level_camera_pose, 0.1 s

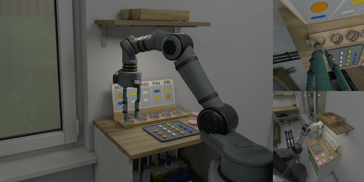R -24 396 1115, 0 100 -1, 47 1 88, 44. Base. Camera 1253, 1 25 97, 100 -2 0
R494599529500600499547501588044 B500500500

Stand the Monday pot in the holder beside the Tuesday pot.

R494599535500600500547500588042
